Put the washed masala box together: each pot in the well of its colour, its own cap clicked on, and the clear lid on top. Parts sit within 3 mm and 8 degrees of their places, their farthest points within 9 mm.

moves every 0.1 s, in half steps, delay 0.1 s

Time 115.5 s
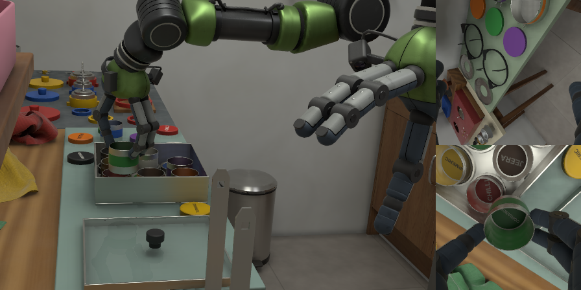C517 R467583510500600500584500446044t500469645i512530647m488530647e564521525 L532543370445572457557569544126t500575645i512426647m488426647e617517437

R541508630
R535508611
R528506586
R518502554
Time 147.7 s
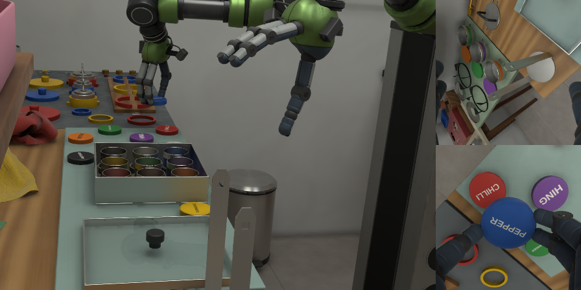C517 R470587622499600498453498412050t500465645i512534646m488531647e548521604 L518543446445572457557569544126t500575645i512426647m488426647e603517513

R529492530501524498500
hold
hold
R504498502500502500500
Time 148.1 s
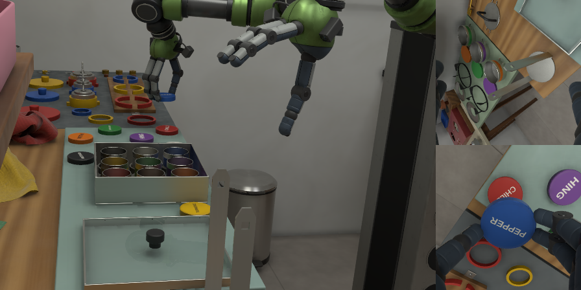C517 R474586626500600499444499417050t500465645i512534646m488531647e549521604 L518543446445572457557569544126t500575645i512426647m488426647e603517513

hold
hold
B500501500
B500506500
B501516500
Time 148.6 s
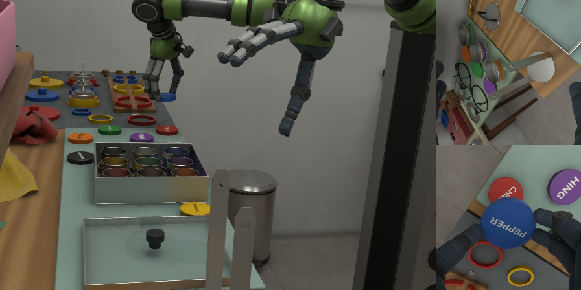C517 R474586626500600498443498418050t500465645i512534646m488531647e550521603 L518543446445572457557570544126t500575645i512426647m488426647e603517512

B501527500
B502537500
B502546500
B502554500
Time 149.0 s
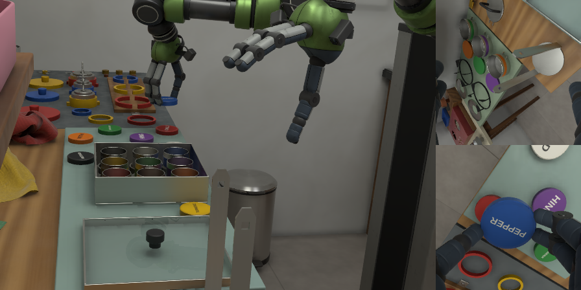C517 R476586611500600498444498417050t500465645i512534646m488531647e552521589 L520543431445572457557570544126t500575645i512426647m488426647e605517497

B502559500
B503562500
B503562500
B502561500
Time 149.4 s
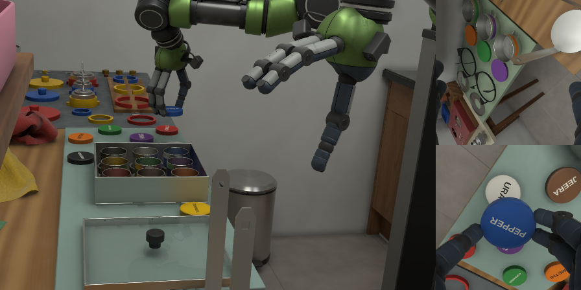C517 R481586584500600499444499417050t500465645i512534646m488531647e556521562 L525543404445572457557569544126t500575645i512426647m488426647e610517471

B502559500
B502555500
B502548500
B502539500
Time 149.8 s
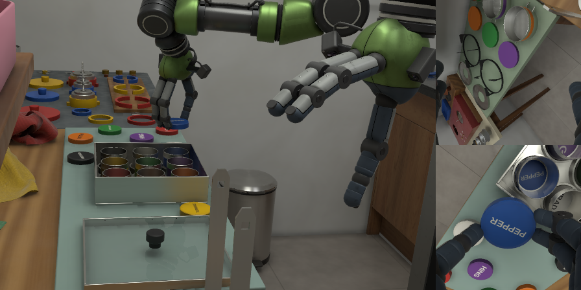C517 R485586560500600499444499417050t500465645i512534646m488531647e561521539 L529543380445572457557569544126t500575645i512426647m488426647e614517447

B502530500
B501519500
B500508500
hold
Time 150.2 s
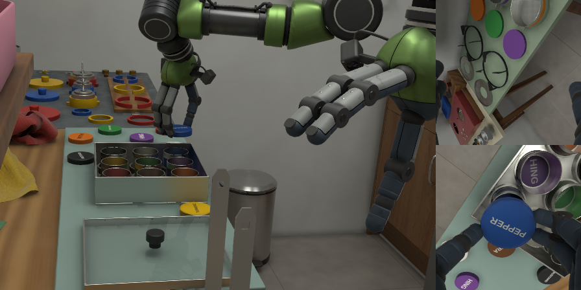C517 R486586551500600499444499417050t500465645i512534646m488531647e562521530 L530543371445572457557569544126t500575645i512426647m488426647e616517438

hold
hold
hold
hold
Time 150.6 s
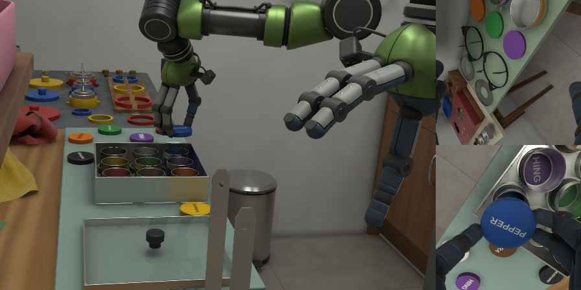C517 R486586553500600498444498417050t500465645i512534646m488531647e562521530 L530543373445572457557570544126t500575645i512426647m488426647e616517438

hold
hold
hold
hold
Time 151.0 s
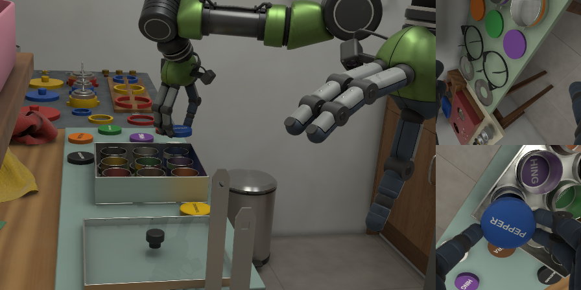C517 R486586552500600499444499417050t500465645i512534646m488531647e562521530 L530543372445572457557569544126t500575645i512426647m488426647e616517438

R503506499
R505514496
R506518494
R506518494
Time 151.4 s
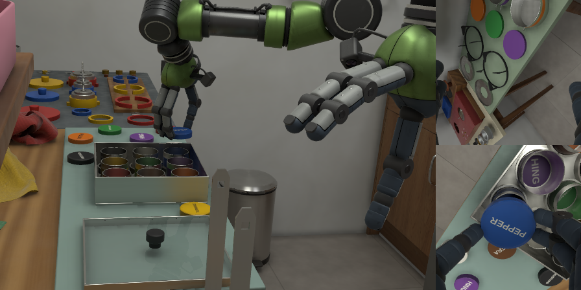C517 R487588551500600499444499417050t500465645i512534646m488531647e562521530 L530543372445572457557569544126t500575645i512426647m488426647e616517438

R505512496
hold
hold
hold
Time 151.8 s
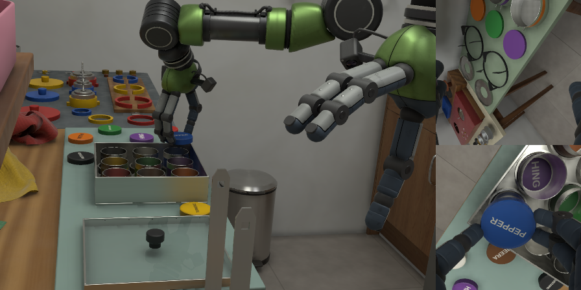C517 R487590551500600499444499417050t500465645i512534646m488531647e562521530 L530543372445572457557569544126t500575645i512426647m488426647e616517438

hold
R497516501
R494532503502498501500
R495538504
R499534502
